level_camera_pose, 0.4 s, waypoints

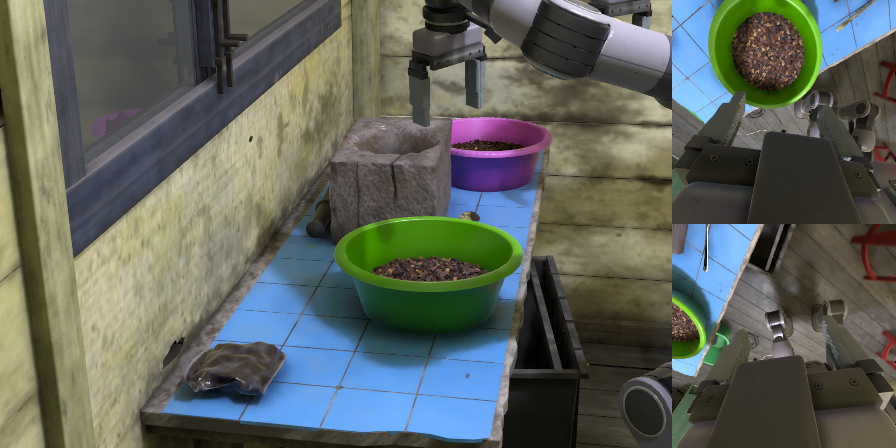R 462 415 1867, 0 100 0, 85 0 53, 94. L 154 427 1601, 3 99 10, 80 -8 59, 94. Camera 747, -1 35 94, 100 3 0
R615604717500600500585500553094 L538607650503599510580492559094

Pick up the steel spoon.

L537625656506598518581485557094
